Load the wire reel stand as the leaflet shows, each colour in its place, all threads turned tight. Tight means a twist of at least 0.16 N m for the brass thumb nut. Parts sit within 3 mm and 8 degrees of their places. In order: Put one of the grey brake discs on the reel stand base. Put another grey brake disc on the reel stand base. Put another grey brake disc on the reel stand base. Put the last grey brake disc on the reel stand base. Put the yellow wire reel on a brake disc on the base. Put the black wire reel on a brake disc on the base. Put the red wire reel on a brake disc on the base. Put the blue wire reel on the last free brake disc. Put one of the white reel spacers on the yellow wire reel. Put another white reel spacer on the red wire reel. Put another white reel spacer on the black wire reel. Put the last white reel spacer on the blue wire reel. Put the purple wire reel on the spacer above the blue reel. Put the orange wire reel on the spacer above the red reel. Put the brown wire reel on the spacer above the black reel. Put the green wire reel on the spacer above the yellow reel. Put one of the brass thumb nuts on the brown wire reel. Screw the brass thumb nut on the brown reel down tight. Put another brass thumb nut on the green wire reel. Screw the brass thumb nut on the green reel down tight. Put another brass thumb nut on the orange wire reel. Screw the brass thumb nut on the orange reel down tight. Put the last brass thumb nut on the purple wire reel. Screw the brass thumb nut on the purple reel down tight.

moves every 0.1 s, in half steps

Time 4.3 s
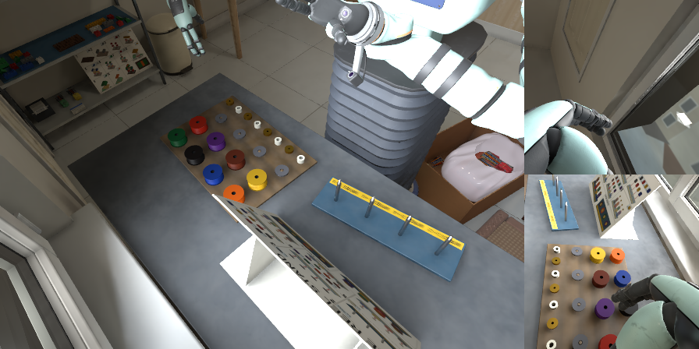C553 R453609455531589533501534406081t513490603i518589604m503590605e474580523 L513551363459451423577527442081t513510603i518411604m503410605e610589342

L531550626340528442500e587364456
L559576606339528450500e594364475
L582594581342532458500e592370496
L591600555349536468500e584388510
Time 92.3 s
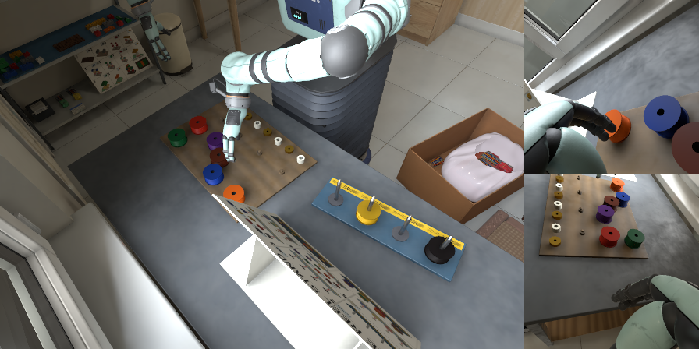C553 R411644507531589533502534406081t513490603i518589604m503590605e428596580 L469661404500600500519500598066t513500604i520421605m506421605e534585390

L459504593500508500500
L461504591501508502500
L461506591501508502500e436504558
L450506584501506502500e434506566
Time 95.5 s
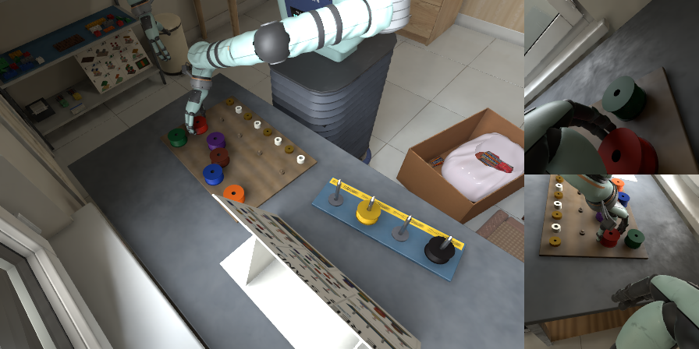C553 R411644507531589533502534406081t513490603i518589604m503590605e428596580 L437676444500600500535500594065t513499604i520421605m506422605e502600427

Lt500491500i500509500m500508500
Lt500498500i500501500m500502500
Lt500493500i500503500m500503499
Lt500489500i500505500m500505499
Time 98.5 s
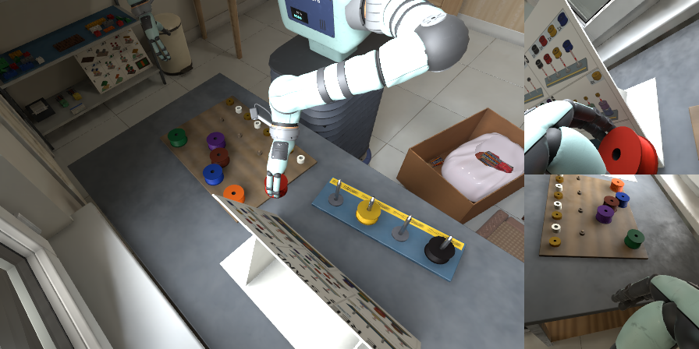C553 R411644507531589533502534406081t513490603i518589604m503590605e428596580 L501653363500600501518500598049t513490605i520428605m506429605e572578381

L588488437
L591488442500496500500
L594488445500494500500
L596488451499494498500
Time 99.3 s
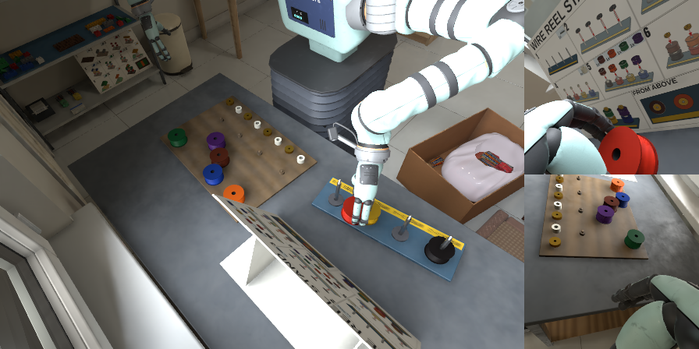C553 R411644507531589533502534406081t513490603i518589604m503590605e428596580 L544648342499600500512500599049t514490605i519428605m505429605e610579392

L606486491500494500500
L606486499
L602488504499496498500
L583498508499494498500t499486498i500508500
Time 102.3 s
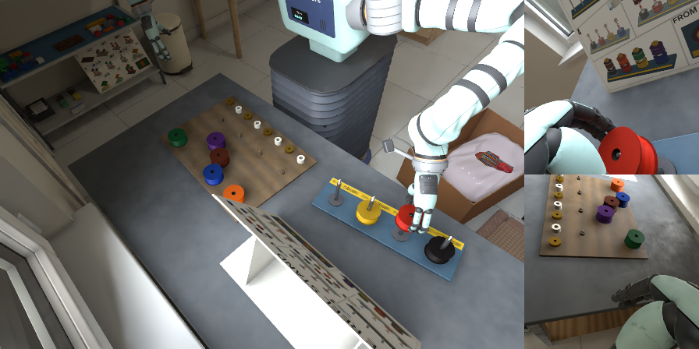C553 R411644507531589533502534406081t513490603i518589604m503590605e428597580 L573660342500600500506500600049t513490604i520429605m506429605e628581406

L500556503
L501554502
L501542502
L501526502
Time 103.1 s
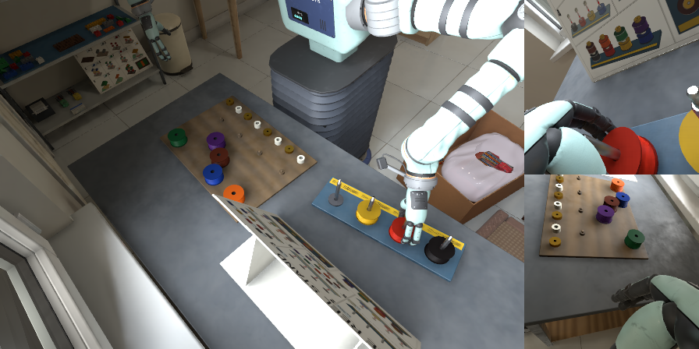C553 R411644507531589533502534406081t513490603i518589604m503590605e428597580 L572673342500600500506500600052t513492604i520427605m506428605e621582399

L501498502t500502500i500498500m500498500
Lt500502500i500497500m500497500
Lt500506500i500496500m500496500
Lt500504500i500498500
Lm500499500
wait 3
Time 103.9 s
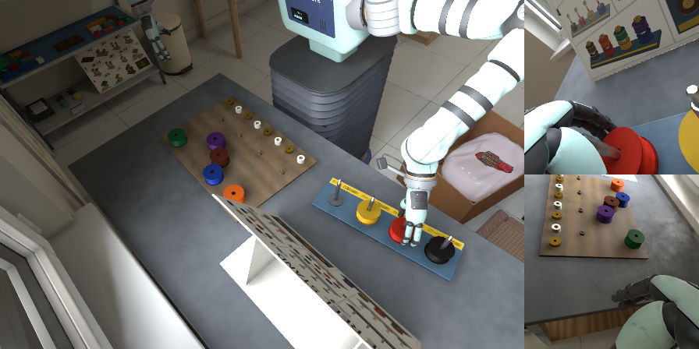C553 R411644507531589533502534406081t513490603i518589604m503590605e428597580 L572674342500600500506500600060t513497605i520424605m506424605e621582399

L501472502500496500500t500503500i500498500m500497500
L501446502500492500500
L500420503500490500500i500498500
L494408502500490500500
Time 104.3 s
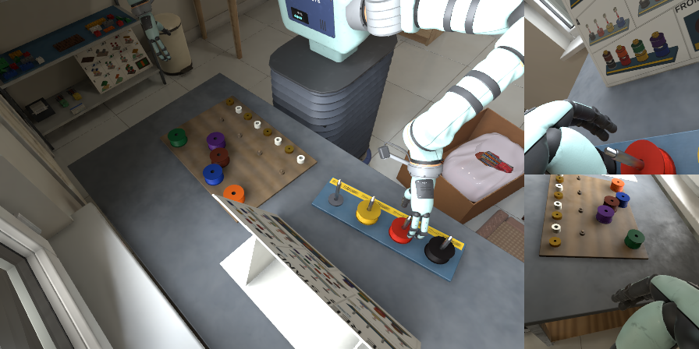C553 R411644507531589533502534406081t513490603i518589604m503590605e428597580 L572660343500600500500500600065t513500605i520422605m506421605e625580403

L466424498500490500500
L432454493500490500500
L408482491500490500500
L399500495500488500500
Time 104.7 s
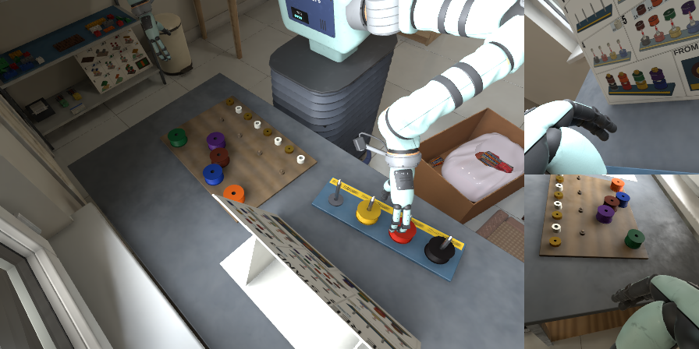C553 R411644507531589533502534406081t513490603i518589604m503590605e428597579 L556653341500600500492500600066t513500605i520422605m506421605e619580398

L398506503500488500500
L400506512500490500500
L401506521498490501500
L403506530498490501500
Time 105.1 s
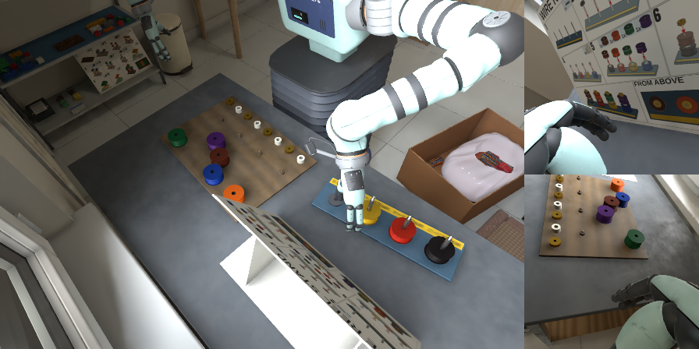C553 R411644507531589533502534406081t513490603i518589604m503590605e428596580 L534655345500600500483500599066t513500605i520422605m506421605e600581386

L404506539500490500500
L406506545500490500500
L410506550498490501500e398502483
L412506553498490501500
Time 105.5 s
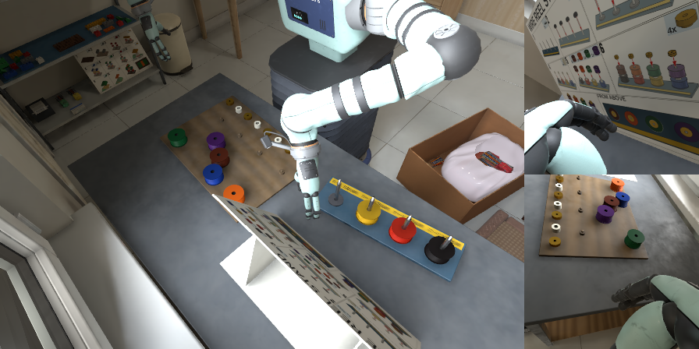C553 R411644507531589533502534406081t513490603i518589604m503590605e428596580 L512657355500600500475500597066t513500605i520422605m506421605e578582381

L416508558500488500500
L419508562500488500500
L422508566500490500500
L426508568501490502500
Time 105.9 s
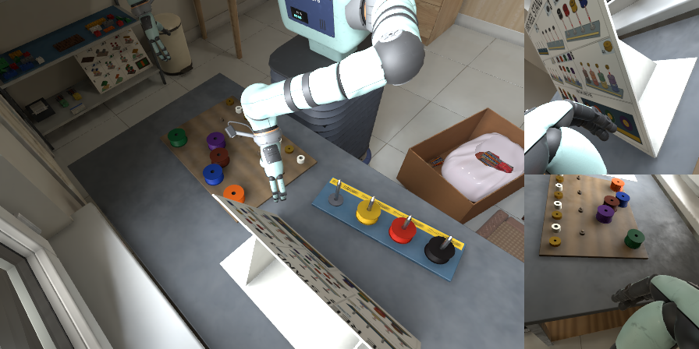C553 R411644507531589533502534406081t513490603i518589604m503590605e428596580 L494660369500600500467500594066t513500605i520422605m506421605e556584382

L427508569501490502500
L425508570500490500500
L420508560500490500500
L413508547501490502500
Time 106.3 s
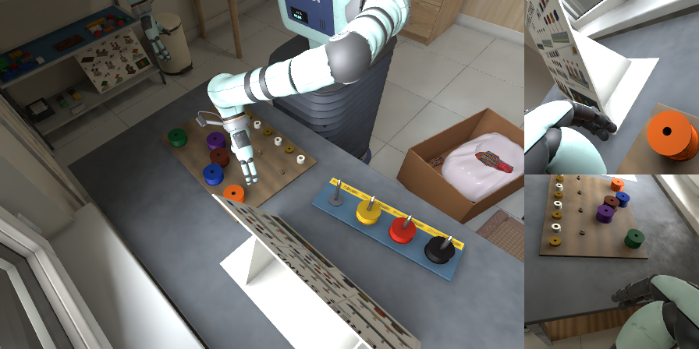C553 R411644507531589533502534406081t513490603i518589604m503590605e428596580 L476662383501600500459500591066t513500605i520422605m506421605e535587389

L408508541500490503500
L411508538500490503500
L423510534500490503500
L442514526498490501500
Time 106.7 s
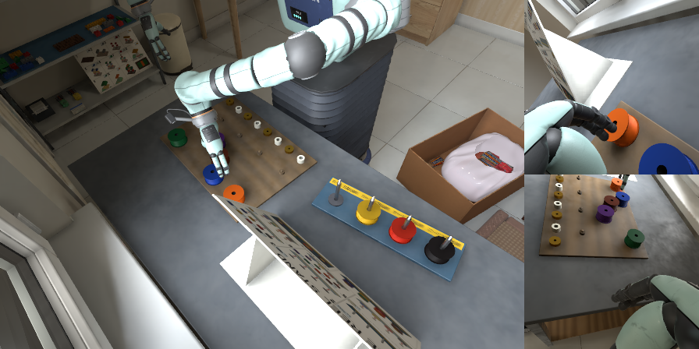C553 R411644507531589533502534406081t513490603i518589604m503590605e428596580 L457665392501600500451500587066t513500605i520422605m506421605e517593403

L465518513498492501500
L484518505500496503500
L497510500
hold
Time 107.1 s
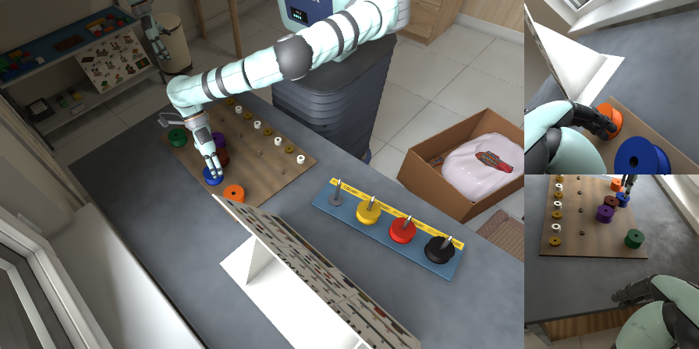C553 R411644507531589533502534406081t513490603i518589604m503590605e428596580 L453668393500600500448500586066t513500605i520422605m506421605e511598409

hold
hold
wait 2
L504496499
L506496498
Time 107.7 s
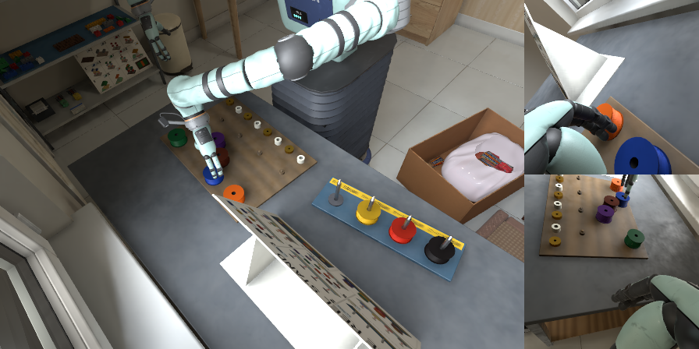C553 R411644507531589533502534406081t513490603i518589604m503590605e428596580 L453668393500600500448500586066t513500605i520422605m506421605e512598409

hold
hold
hold
L503514500
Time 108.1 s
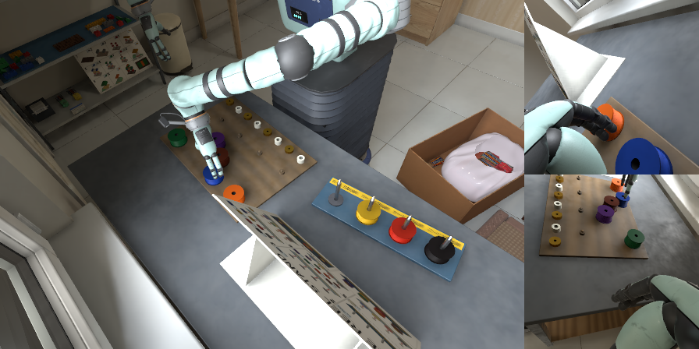C553 R411644507531589533502534406081t513490603i518589604m503590605e428596580 L454669393500600500448500586066t513500605i520422605m506421605e512598409

L502530503e494536509
L503528500
L503522500
L503514500
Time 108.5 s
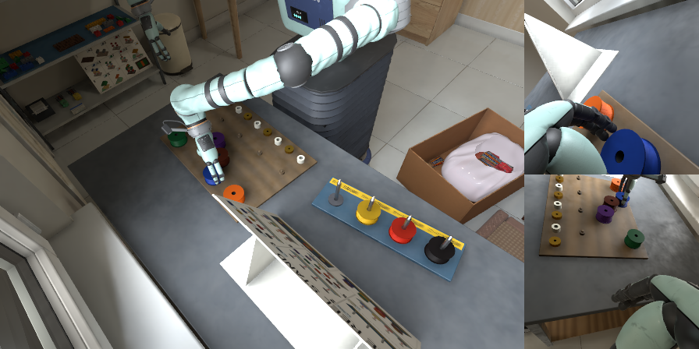C553 R411644507531589533502534406081t513490603i518589604m503590605e428596580 L453675393500600500448500586066t513500605i520422605m506421605e511604410

L503506500500500500500
hold
hold
Lt500497500i500503500m500503500
Lt500492500i500508500m500508500
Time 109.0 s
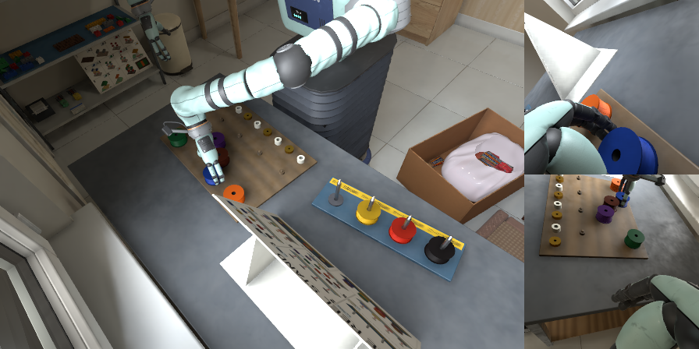C553 R411644507531589533502534406081t513490603i518589604m503590605e428596580 L453676393500600500448500586063t513499605i520423605m506423605e511605410

L504498499t500494500i500502500m500505500
Lt500495500i500502500
Lt500499500i500502500m500502500
Lt500496500i500505500m500505500
Lt500496500i500505500
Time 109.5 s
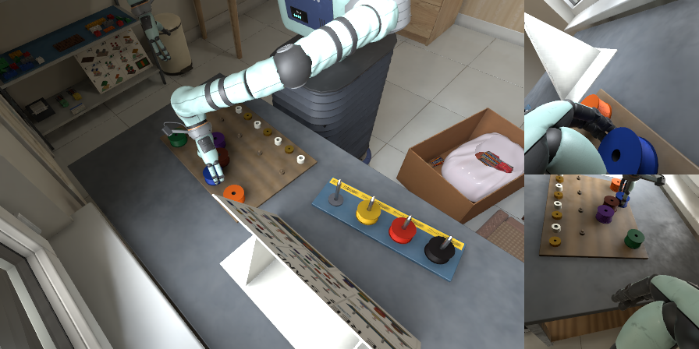C553 R411644507531589533502534406081t513490603i518589604m503590605e428596580 L454676393500600500448500586052t513493605i520428605m506429605e511605410

Lt500501500i500501500m500502500
Lt500495500i500501500
Lt501489499i499504500m500504499
Lt501485499i499506500m500506499
hold
Lt501486499i500508500m500508499
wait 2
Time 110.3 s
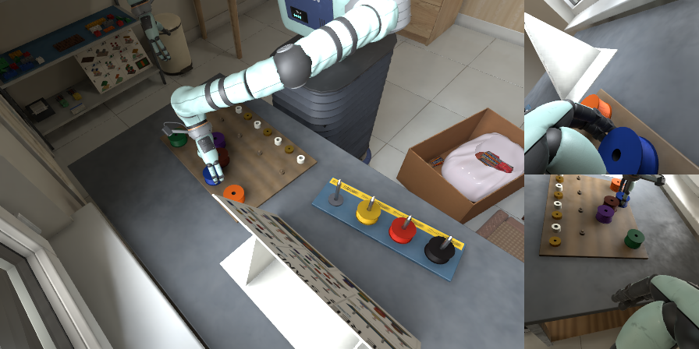C553 R411644507531589533502534406081t513490603i518589604m503590605e428596580 L454676393500600500448500586049t513491605i520430606m506430605e511605410

L504474502500496500500i499508499
L507448500500490500500
L525434487500488500500
L546432471500486500500
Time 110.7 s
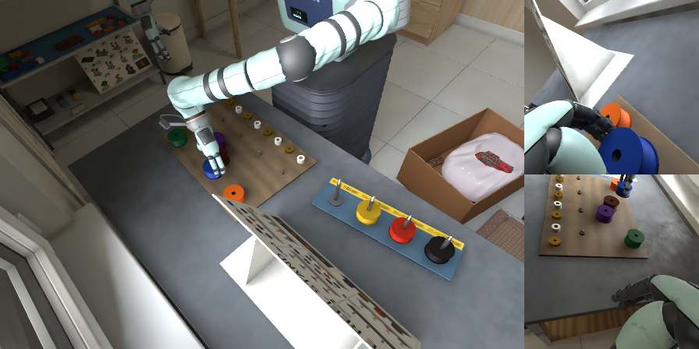C553 R411644507531589533502534406081t513490603i518589604m503590605e428596580 L457666391500600500442500582048t513492605i520430605m506431605e513598408

L569448456500484500500
L585468447500484500500
L586474441502484499500
L586474438502484499500e566484451
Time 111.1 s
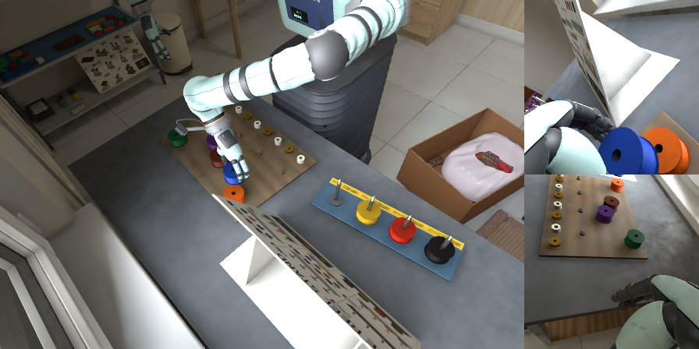C553 R411644507531589533502534406081t513490603i518589604m503590605e428596580 L474658378499600500433500574048t513492605i520430605m506431605e526589395

L582474436500484500500
L582476436500484500500
L590476450500484497500t500485499
L598476467500484497500
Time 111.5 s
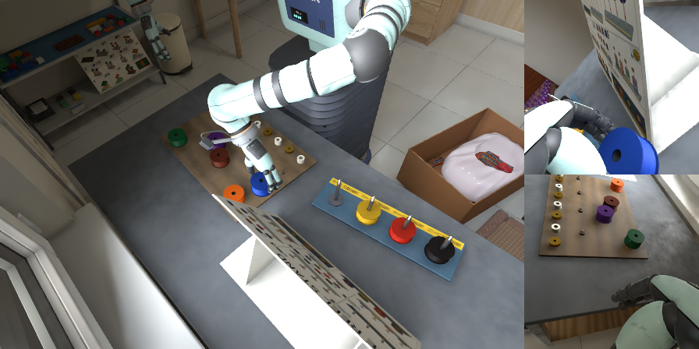C553 R411644507531589533502534406081t513490603i518589604m503590605e428596580 L493654366500600500424500565049t513492605i520430605m506431605e543584386

L603476481500484500500
L606476491500486500500
L606478501502486499500
L604480510502484499500
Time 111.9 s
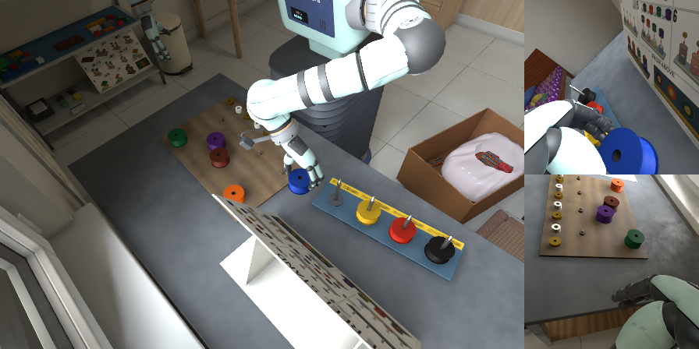C553 R411644507531589533502534406081t513490603i518589604m503590605e428596580 L515649365499600500418499557048t512492605i520430605m506431605e563579382

L604480515500484497500
L600482520500484497500
L580496520502484499500
L558508517502484499500
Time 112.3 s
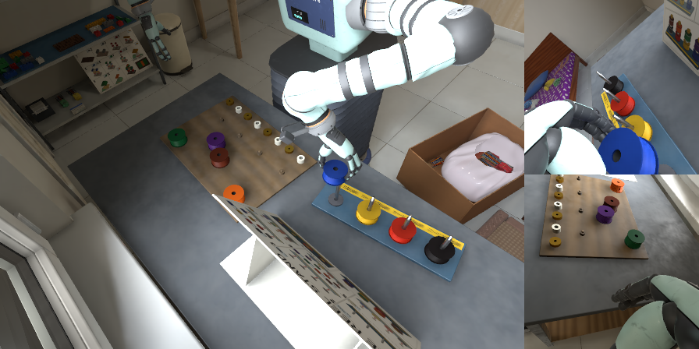C553 R411644507531589533502534406081t513490603i518589604m503590605e428596580 L535648368499600500411499546048t512492605i520430605m506431605e581576383

L533514511500486497500
L512514503500490497500
L504508502
hold
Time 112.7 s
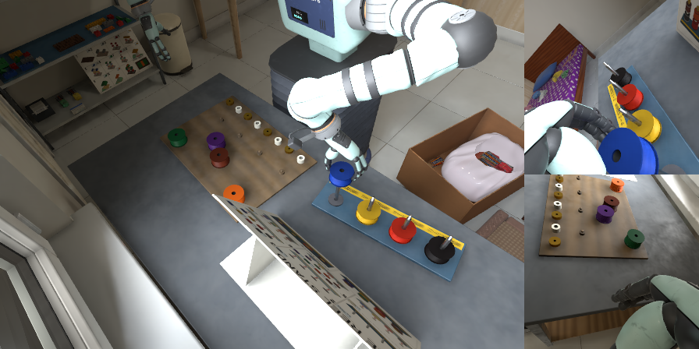C553 R411644507531589533502534406081t513490603i518589604m503590605e428596580 L537651369500600500409500541048t512492605i520430605m506431605e583577382

hold
L501496502
hold
L500500500
